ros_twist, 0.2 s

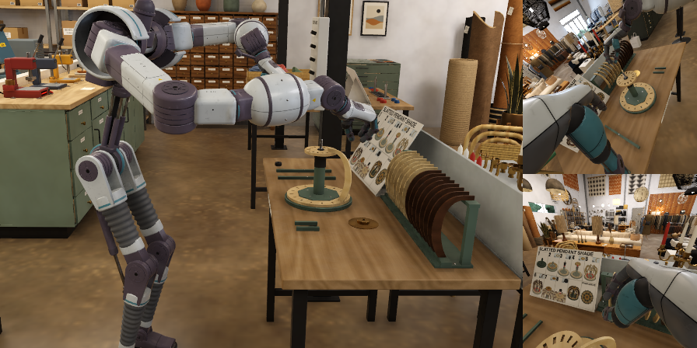R 842 -106 1071, -5 55 -84, 95 29 13, 14, tips 21 41 154, 33 75 154, 9 75 155. L 517 156 1121, -1 1 -100, -93 37 1, 86, tips 21 14 152, 22 -130 153, 9 -54 93. Base. Camera 880 -1812 1437, -19 94 -29, 98 21 2

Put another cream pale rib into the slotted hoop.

right_twist: {linear: {x: 0.088, y: 0.058, z: 0.003}, angular: {x: 0.04, y: 0.03, z: -0.98}}
right_gripper: {position: 0.014}
right_thumb: {thumb_x: 0.000, thumb_y: 0.000, thumb_z: 0.000}
right_index: {index_x: 0.000, index_y: 0.000, index_z: 0.000}
right_middle: {middle_x: 0.000, middle_y: 0.000, middle_z: 0.000}
left_twist: {linear: {x: 0.000, y: 0.000, z: 0.000}, angular: {x: 0.00, y: 0.00, z: 0.00}}
left_gripper: {position: 0.086}
left_thumb: {thumb_x: 0.000, thumb_y: 0.000, thumb_z: 0.000}
left_index: {index_x: 0.000, index_y: 0.000, index_z: 0.000}
left_middle: {middle_x: 0.000, middle_y: 0.000, middle_z: 0.000}
cmd_vel: {linear: {x: 0.000, y: 0.000}, angular: {z: 0.00}}
